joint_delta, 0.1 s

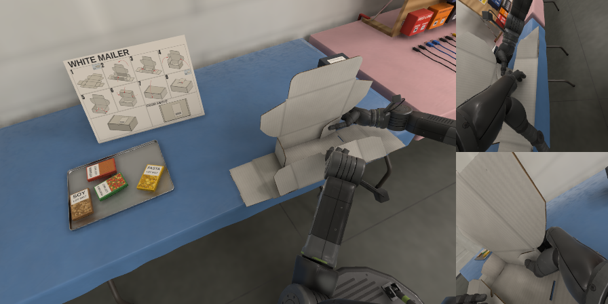R joints 41 23 -46 54 138 -37 -25, 598 -60 817, -5 97 -24, 99 7 8, 4, tips 14 32 124, 21 51 124, 3 50 125, -12 49 120, -28 87 110. L joints 24 23 -39 112 31 -73 -17, 424 56 787, 19 11 -98, -49 87 0, 96, tips 15 36 106, 21 -130 107, 4 -130 108, -13 -131 104, -30 -123 85. Torso joints 285. Base. Camera 141 470 1454, 60 -20 -77, -39 -92 -6

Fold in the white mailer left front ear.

R499499499497499499499496t494529488i499488495m502487493r501495497l500501500 L504496499493496491506500t499500500i500500500m500500500r494499500l500498498 B500500500
